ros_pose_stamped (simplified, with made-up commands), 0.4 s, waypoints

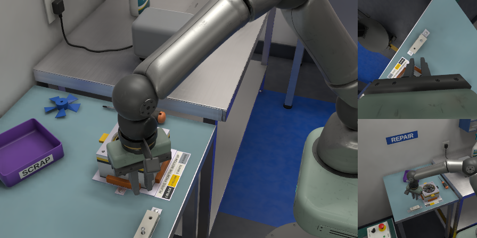R 445 370 919, 0 0 -100, 73 69 0, 16. Base. Camera 191 894 1586, 24 -72 -65, -95 -32 0
pose: {position: {x: 0.4448, y: 0.3704, z: 0.9189}, orientation: {x: 0.396, y: 0.918, z: 0.000, w: 0.002}}
gripper: {position: 0.0161}
base: {forward: 0.0000, left: 0.0000, turn_left: 0.000}

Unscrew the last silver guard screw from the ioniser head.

pose: {position: {x: 0.4719, y: 0.2833, z: 0.9166}, orientation: {x: 0.554, y: 0.833, z: -0.001, w: 0.001}}
